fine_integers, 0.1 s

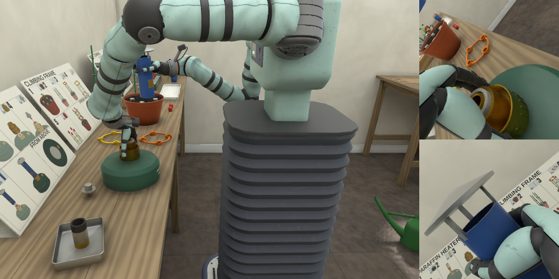R 450 -131 314, 49 87 -4, 87 -49 0, 20, tips 13 21 103, 18 61 106, 5 46 104. L 461 53 102, 0 1 -100, 12 99 1, 70, tips 13 2 105, 18 -81 105, 3 -80 106. Base. Camera 246 894 495, -4 -92 -39, -100 3 2
45033,-13087,31401,-16161,-9455,-15485,1953,1269,2124,10316,1841,6100,10584,485,4575,10446,46120,5316,10234,-1894,-31323,-108,7016,1329,216,10472,1765,-8081,10524,333,-8038,10575,0,0,0

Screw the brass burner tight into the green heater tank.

45029,-13124,31415,-16178,-9452,-15480,430,1305,4167,9766,1843,5703,10586,423,3291,9905,46095,5302,10318,5073,-31015,63,7073,1229,216,10472,1737,-8152,10517,331,-8134,10569,4,-1,0
